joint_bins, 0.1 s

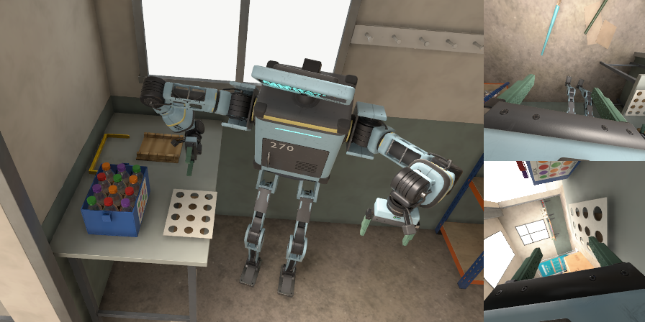R joints 147 71 119 134 83 98 57, 179 -420 128, 95 20 -26, -25 -5 -97, 90. L joints 123 45 -74 82 96 -115 41, 528 307 377, 0 0 -100, 0 -100 0, 110. Torso joints 454. Base. Camera 1318 17 1255, -74 -14 -66, -24 97 7

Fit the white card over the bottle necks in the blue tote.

128 136 133 122 129 122 128 210 128 128 128 128 128 128 128 255 128 128 128 128
